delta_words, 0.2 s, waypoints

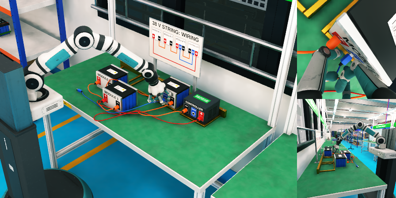R 90 1340 2058, 35 91 22, 65 -7 -76, 39, tips 0 -27 146, -20 6 93, 18 24 147, -15 21 147, -26 -8 108. Base. Camera 1394, 0 54 84, 100 -1 0

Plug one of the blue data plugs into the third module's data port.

R left 10 down 6 near 12 tipnear 2 ccw 5 tipleft 7 open 3t500500500i500500500m505501501r500500500l500500500 B500500500
